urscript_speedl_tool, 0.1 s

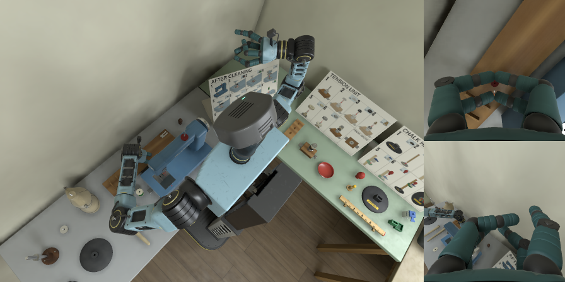R 168 670 625, -95 28 12, 9 -10 99, 25, tips 19 24 104, 19 66 131, -19 14 131, -19 -14 131. L -224 1267 414, 1 98 18, 100 0 -7, 0, tips 19 7 108, 19 -6 108, -19 -7 108, -19 7 108. Base. Camera 1290, 11 92 38, 99 -12 0

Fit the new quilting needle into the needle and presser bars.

speedl(in_tool([0.000, 0.000, 0.000, 0.00, 0.00, 0.00]), a=5) # right
rq_move(197) # right
set_thumb([0.000, 0.000, 0.000]) # right
set_index([0.000, 0.000, 0.000]) # right
set_middle([0.000, 0.000, 0.000]) # right
set_ring([0.000, 0.000, 0.000]) # right
speedl(in_tool([0.000, 0.000, 0.000, 0.00, 0.00, 0.00]), a=5) # left
rq_move(255) # left
set_thumb([0.000, 0.000, 0.000]) # left
set_index([0.000, 0.000, 0.000]) # left
set_middle([0.000, 0.000, 0.000]) # left
set_ring([0.000, 0.000, 0.000]) # left
set_base([0.000, 0.000, 0.00])
